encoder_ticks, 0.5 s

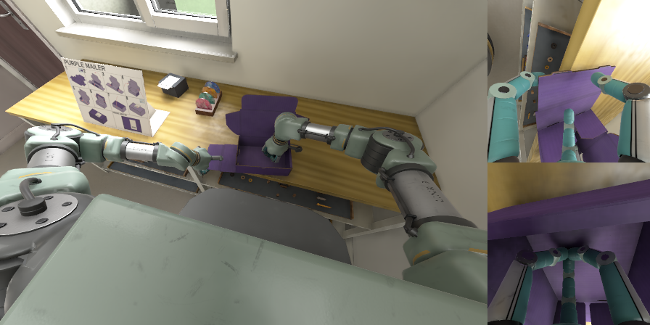R joints 71 11 -101 76 92 -76 -58, 528 1 13, 11 10 -99, -87 49 -4, 0, tips 0 -9 142, 6 3 142, -6 4 143. L joints 52 61 -95 123 37 -66 -28, 428 267 18, 51 -10 -86, 59 77 26, 74, tips 0 45 147, 39 -22 146, -39 -22 146. Torso joints 420. Base. Head 15 59. Camera 87 19 660, 49 13 -86, 26 -97 0
2858,2174,898,2917,3093,1183,1386,0,0,-9,142,6,3,142,-6,4,143,2637,2740,963,3445,2473,1294,1728,74,0,45,147,39,-22,146,-39,-22,146,420,0,0,2048,2218,2721

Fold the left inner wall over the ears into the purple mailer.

2840,2168,895,2897,3093,1194,1370,0,0,-7,143,3,2,141,-2,1,141,2704,2750,984,3493,2584,1223,1733,74,0,45,147,38,-22,146,-39,-22,147,420,0,0,2048,2217,2721
